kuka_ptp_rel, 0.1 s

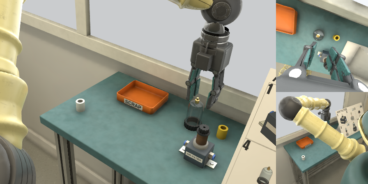R joints 126 -10 -82 122 59 -71 113, 414 -623 942, 0 0 -100, -60 -80 0, 42. Torso joints 460. Camera -217 -425 1353, 84 -4 -54, -1 -100 5

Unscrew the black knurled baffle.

PTP_REL {A1 -1.42, A2 0.49, A3 -2.22, A4 1.40, A5 0.97, A6 -1.40, A7 9.02}
